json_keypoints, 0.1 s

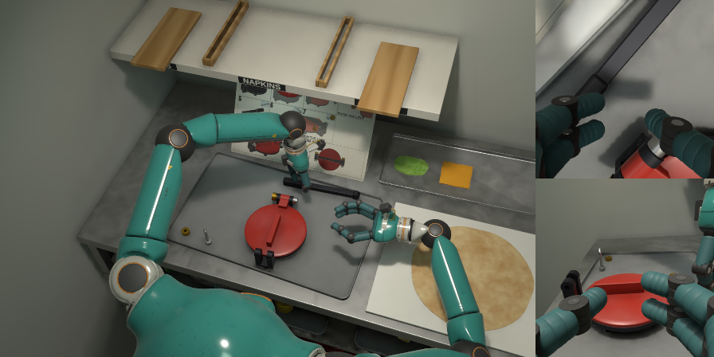R 470 -64 144, -18 98 -10, 98 18 -1, 25, tips 0 -22 145, 12 20 146, -12 20 146. L 590 101 68, 4 -7 -100, -66 -75 3, 30, tips 0 24 145, 12 -23 147, -12 -23 147. Base. Camera -311 -379 1374, 52 34 -78, 47 -88 -7
{"right": {"points": [491.6, -181.8, 156.3, 447.8, -68.5, 144.5, 492.1, -60.3, 144.3], "thumb": [0.0, -22.0, 145.0], "index": [11.5, 20.2, 146.4], "middle": [-11.5, 20.2, 146.2]}, "left": {"points": [585.5, 109.9, 187.3, 573.5, 82.7, 68.4, 606.0, 120.1, 66.9], "thumb": [0.0, 23.9, 145.5], "index": [11.5, -22.8, 146.6], "middle": [-11.5, -22.6, 146.5]}, "base": [0.0, 0.0, 0.000]}

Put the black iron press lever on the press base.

{"right": {"points": [491.8, -181.7, 155.8, 447.6, -68.5, 144.0, 492.5, -60.2, 143.8], "thumb": [0.0, -22.0, 144.9], "index": [11.5, 20.3, 146.2], "middle": [-11.5, 20.5, 146.3]}, "left": {"points": [596.9, 95.0, 180.7, 583.3, 77.0, 60.3, 624.3, 104.9, 61.7], "index": [11.5, -22.9, 146.6], "middle": [-11.5, -22.3, 146.6]}, "base": [0.0, -0.1, 0.000]}
